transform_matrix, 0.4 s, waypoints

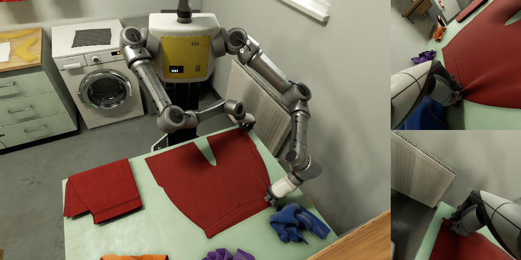R 243 339 819, 0 0 -100, -14 99 0, 0, tips 16 38 135, 25 52 135, 8 53 136, -11 52 132. L 669 343 819, 0 0 -100, -36 93 0, 1, tips 17 -39 135, 26 -55 136, 9 -57 136, -11 -52 132. Base. Camera 1029 -97 1748, -65 12 -75, 13 99 5
right matrix: -0.991 -0.136 -0.003 0.243 -0.136 0.991 0.003 0.339 0.003 0.003 -1.000 0.819; gripper: 0.000; thumb: 0.016 0.038 0.135; index: 0.025 0.052 0.135; middle: 0.008 0.053 0.136; ring: -0.011 0.052 0.132
left matrix: -0.933 -0.361 0.002 0.669 -0.361 0.933 0.001 0.343 -0.003 0.000 -1.000 0.819; gripper: 0.001; thumb: 0.017 -0.039 0.135; index: 0.026 -0.055 0.136; middle: 0.009 -0.057 0.136; ring: -0.011 -0.052 0.132
base: 0.000 0.000 0.000

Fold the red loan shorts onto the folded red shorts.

right matrix: -0.991 -0.136 -0.006 0.249 -0.136 0.990 0.043 0.320 0.000 0.044 -0.999 0.848; thumb: 0.022 0.084 0.111; index: 0.018 0.029 0.122; middle: 0.006 0.040 0.128
left matrix: -0.926 -0.377 -0.009 0.670 -0.377 0.926 0.033 0.340 -0.004 0.034 -0.999 0.836; gripper: 0.000; thumb: 0.023 -0.084 0.110; index: 0.018 -0.028 0.122; middle: 0.006 -0.042 0.128
